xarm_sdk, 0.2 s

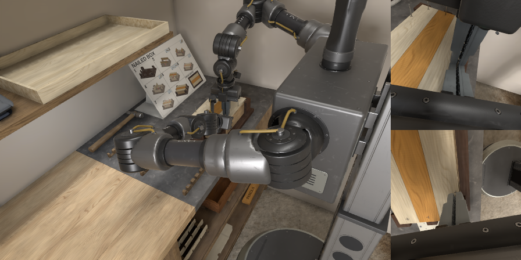R 433 -154 926, 0 0 -100, -99 -16 0, 3. L 430 -138 905, 14 -86 -49, -99 -16 0, 3. Base. Camera -36 672 1589, 48 -62 -62, -83 -56 -9
right.set_servo_cartesian([433.1, -153.6, 925.9, -179.9, -0.1, -80.9])
right.set_gripper_position(20)
left.set_servo_cartesian([430.3, -137.7, 905.0, -179.7, -60.8, -81.1])
left.set_gripper_position(21)
base.move(0.0, 0.0, 0.0)

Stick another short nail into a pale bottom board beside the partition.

right.set_servo_cartesian([433.1, -153.7, 925.9, -179.9, -0.2, -80.9])
right.set_gripper_position(0)
left.set_servo_cartesian([430.1, -137.6, 904.9, -179.7, -60.8, -81.1])
left.set_gripper_position(0)
